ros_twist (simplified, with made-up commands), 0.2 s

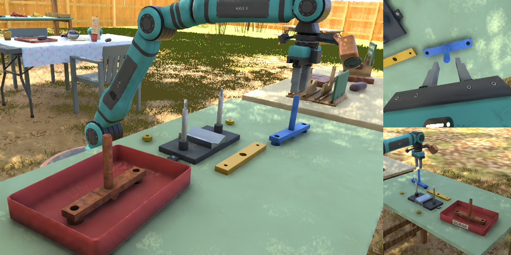R 885 224 159, 1 0 -100, -9 100 0, 40. Base. Camera 1402 -653 372, -70 63 -35, 65 76 6

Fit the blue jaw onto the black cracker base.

twist: {linear: {x: 0.001, y: -0.002, z: -0.151}, angular: {x: 0.00, y: 0.00, z: 0.00}}
gripper: {position: 0.040}
cmd_vel: {linear: {x: 0.000, y: 0.000}, angular: {z: 0.00}}
